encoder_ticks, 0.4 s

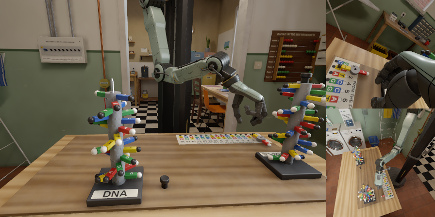R joints -83 11 95 22 -73 -34, 58 559 126, -2 4 -100, -45 89 4, 30, tips 19 31 148, 30 80 150, 8 81 150, -13 48 80. Torso joints 831. Base. Camera 742 772 342, -68 -69 -26, -72 70 1
1103,2172,3127,2295,1223,1658,30,19,31,148,30,80,150,8,81,150,-13,48,80,831,0,0,2048

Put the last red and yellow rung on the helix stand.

1050,2288,2864,2390,1304,1467,30,19,32,148,30,80,150,8,80,150,-13,48,80,831,0,0,2048
